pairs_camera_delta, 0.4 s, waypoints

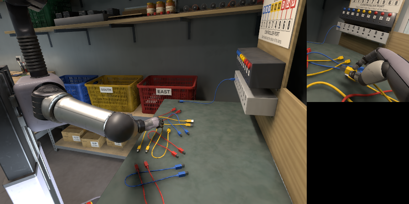R 37 120 923, 52 34 78, 80 -50 -32, 0, tips 13 32 103, 13 50 105, 5 37 54, -8 34 48. Base. Camera 521, -7 -92 -39

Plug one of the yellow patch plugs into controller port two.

position x=+0 y=-2 z=-1 thumb thumb_x=+1 thumb_y=+8 thumb_z=-2 index index_x=+2 index_y=-10 index_z=-3 middle middle_x=+0 middle_y=+0 middle_z=-1 ring ring_x=+0 ring_y=+1 ring_z=+0 | base forward=-1 left=+0 turn_left=+0.0
